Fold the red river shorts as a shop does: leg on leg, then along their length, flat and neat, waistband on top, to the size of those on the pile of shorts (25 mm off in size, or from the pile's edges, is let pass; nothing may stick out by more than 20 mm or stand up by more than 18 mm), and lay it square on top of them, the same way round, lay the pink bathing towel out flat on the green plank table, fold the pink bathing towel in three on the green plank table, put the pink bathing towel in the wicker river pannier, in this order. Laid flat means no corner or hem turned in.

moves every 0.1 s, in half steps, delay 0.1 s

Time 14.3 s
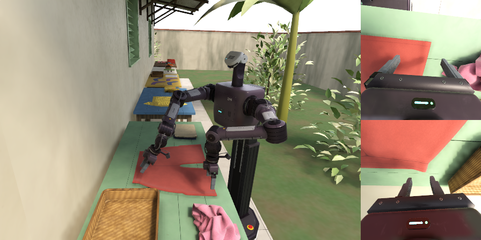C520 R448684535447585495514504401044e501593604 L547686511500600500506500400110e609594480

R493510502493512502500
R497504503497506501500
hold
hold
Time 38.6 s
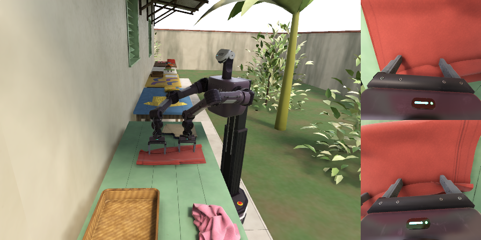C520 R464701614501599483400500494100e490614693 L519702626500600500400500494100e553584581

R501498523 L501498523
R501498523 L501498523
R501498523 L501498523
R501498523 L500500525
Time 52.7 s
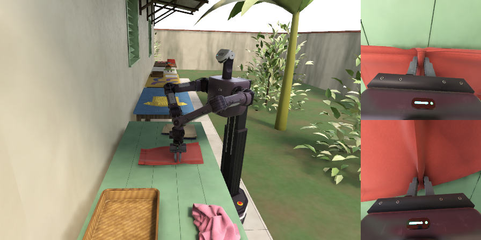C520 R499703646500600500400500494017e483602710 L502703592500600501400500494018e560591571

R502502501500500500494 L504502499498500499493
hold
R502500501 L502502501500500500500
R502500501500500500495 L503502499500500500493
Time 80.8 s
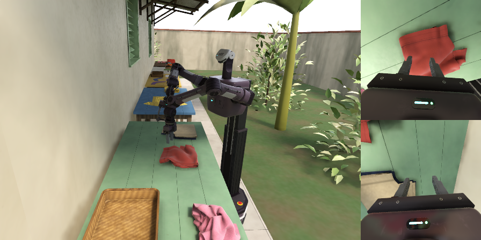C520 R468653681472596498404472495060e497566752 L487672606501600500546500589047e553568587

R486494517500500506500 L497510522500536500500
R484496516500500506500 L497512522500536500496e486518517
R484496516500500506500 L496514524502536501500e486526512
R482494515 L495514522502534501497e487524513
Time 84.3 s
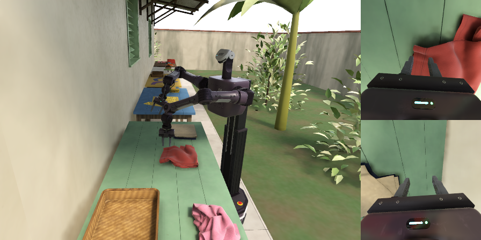C520 R453650695458591497409458495060e503574765 L480692627500600500600501491039e544588601

L504532501
L503530499
L503530499
L503524499e501530511
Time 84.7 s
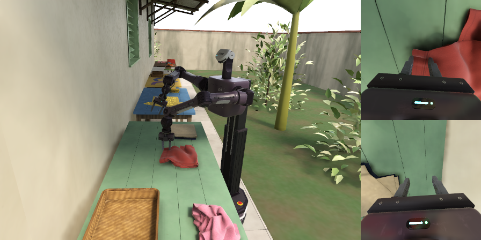C520 R453650695458591497409458495060e503574765 L480699627500600500599500488039e543593603

L504516499e500528506
L504512499e503524505
Le499512508
hold
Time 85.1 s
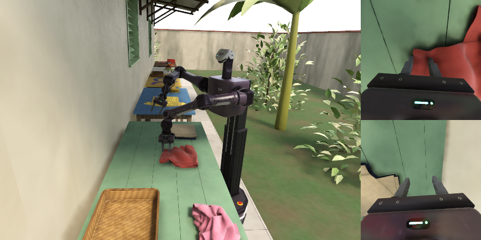C520 R453649694458591497409458495060e503574765 L480703627500600500599500488039e543598604

hold
hold
L504506499501500503492
hold
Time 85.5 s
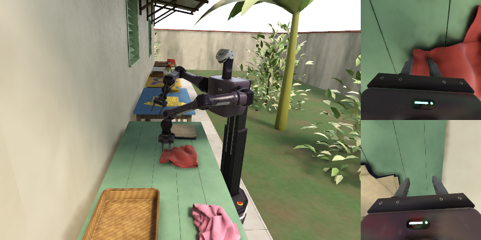C520 R453650695458591497409458495060e503574765 L480703627500600500599500488039e543598605

hold
hold
L504506499500500500500
hold
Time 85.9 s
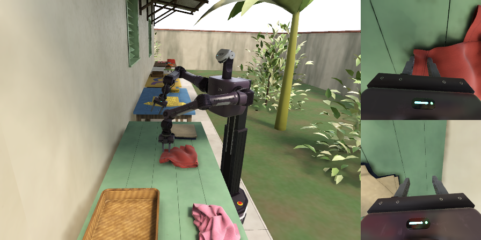C520 R453650695458591497409458495060e503574765 L480703627500600500599500488031e543597604

L502504501499500502495
hold
L504504501502500501493
hold
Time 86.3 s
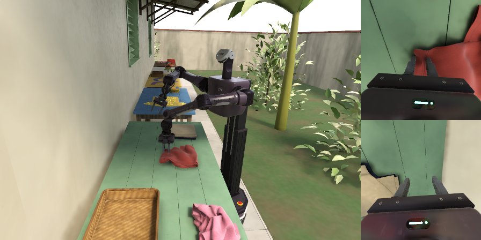C520 R453650695458591497409458495060e503574765 L480703627500600499599500488027e543598605

L504504499
L504504499499500502494
hold
L504504499502500501493
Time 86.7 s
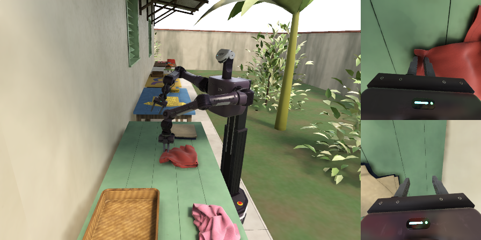C520 R453650695458591497409458495060e503574765 L480703627499600500599501488017e543597604

hold
hold
hold
L504504499500500500496
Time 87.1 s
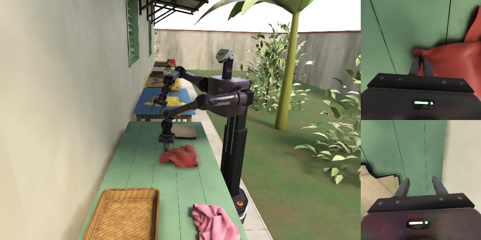C520 R453649694458591497409458495060e503574765 L480703627499600500599501488012e543597604

hold
hold
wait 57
L505498497
L505490497
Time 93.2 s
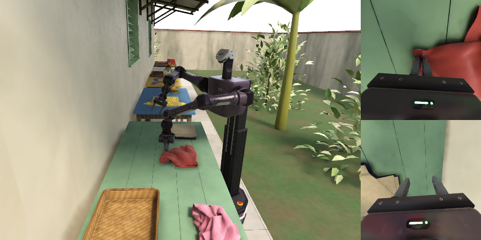C520 R453649695458591497409458495060e503574765 L480703627499600500599501488007e543597604

L505480497500498500500
L505468497500496500500
L505460497500496500500
R504498499 L504458499500496500500
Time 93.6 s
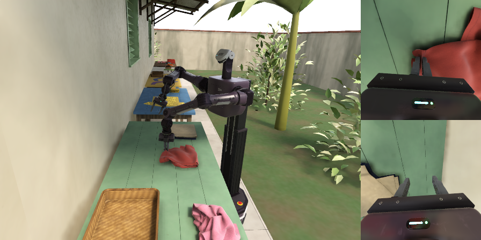C520 R453650694458591497409458495060e503574765 L480699626499600500599501490006e543594602

L505458497500496500500
L505458497500496500500
L505458497500496500500
L505458497500496500500
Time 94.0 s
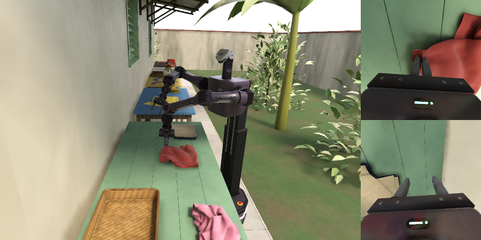C520 R453650694458591497409458495060e503574765 L481690626499600500600501493006e544588599

L504460499500496500500
L505466497500496500500
L504474499
L503482499500498500500
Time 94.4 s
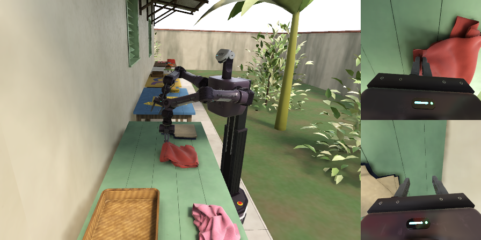C520 R453650694458591497409458495060e503574765 L481682626499600500600501496006e545583597

hold
L504496499
L504498499
hold
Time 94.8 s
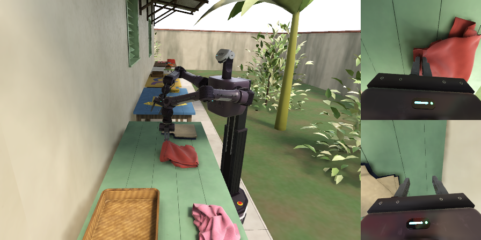C520 R453650694458591497409458495060e503574765 L481680626499600500600501497006e546582597

hold
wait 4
R505500497502496501500 L502494494500494500500
R508502496504492499497 L502488488500488500500
R509504490505486497500 L502480480502480501500
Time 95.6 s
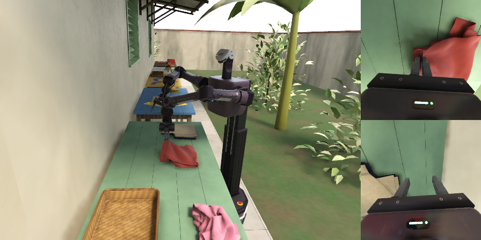C520 R453650694458591497409458493060e503574765 L481679625499600500600501500006e546582597

R511506487508482496500 L503474472502472501500
R514510483510478495500 L503472465500468500500
R515512480511476493496 L501470465500466500500
R513510479510476495500 L501470465500464500500
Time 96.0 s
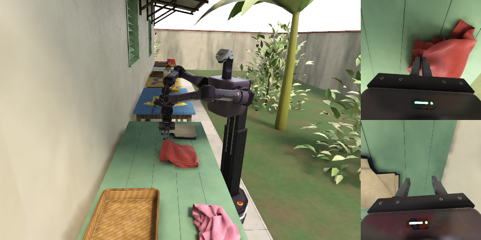C520 R455652691462593497410463477053e501572762 L481674619499600500598501521006e547580593

R515512480508476494500 L503474465500464500500
R516512476508474494500 L504476463500464500500
R515512473511474493496 L501478465500466500500e503490497
R515512473511476493500 L502482463500466500500e505484497
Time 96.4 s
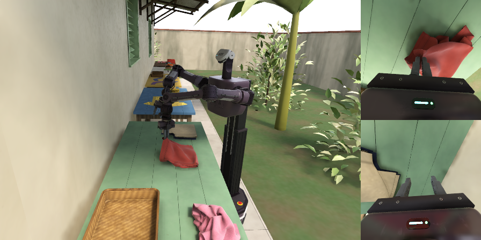C520 R458655686467594498415469457049e498570757 L480668611499600500588500548006e549579589

R516512471508476494500 L502484463500464500500e505486497
R516512470506476494500 L503488465500464500500e503494497
R517514468506476494500e480506466 L501488465500466500500
R516516463506478494500e477510461 L504488463500466500500
